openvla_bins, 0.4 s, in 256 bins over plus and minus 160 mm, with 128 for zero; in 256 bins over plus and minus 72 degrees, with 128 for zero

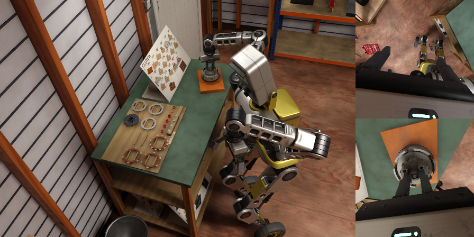R 201 -309 2132, 10 66 74, 99 -14 -1, 23. L 206 141 1269, 10 66 75, -26 -71 66, 110. Base. Camera 1527, -10 -66 -75

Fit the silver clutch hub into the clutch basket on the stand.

130 133 134 128 128 128 0 128 128 128 128 128 128 255 128 128 128
